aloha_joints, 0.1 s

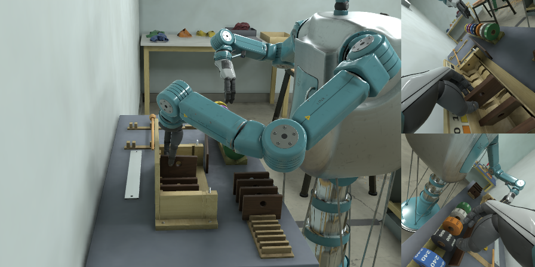R joints -8 65 18 120 105 -91 -65, 294 -343 174, 0 0 -100, -2 100 0, 40, tips 15 19 124, 24 74 125, 6 74 125. L joints 54 26 -44 85 75 -79 -49, 510 105 125, 9 1 -100, -7 100 1, 25, tips 15 -27 124, 23 -66 126, 6 -66 125. Torso joints 383. Base. Camera 531 1236 601, -8 -94 -34, -100 8 3
[0.940, 0.462, -0.775, 1.484, 1.304, -1.373, -0.856, 0.26, 0.015, -0.027, 0.124, 0.023, -0.066, 0.126, 0.006, -0.066, 0.125, -0.135, 1.138, 0.318, 2.098, 1.839, -1.595, -1.129, 0.42, 0.015, 0.019, 0.124, 0.024, 0.074, 0.125, 0.006, 0.074, 0.125, 0.383, 0.000, 0.000, 0.000]

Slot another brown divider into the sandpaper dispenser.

[0.946, 0.463, -0.773, 1.489, 1.307, -1.380, -0.849, 0.25, 0.015, -0.027, 0.124, 0.023, -0.066, 0.126, 0.006, -0.066, 0.125, -0.135, 1.138, 0.318, 2.098, 1.839, -1.595, -1.129, 0.42, 0.015, 0.020, 0.124, 0.024, 0.075, 0.125, 0.006, 0.075, 0.125, 0.383, 0.000, 0.000, 0.000]
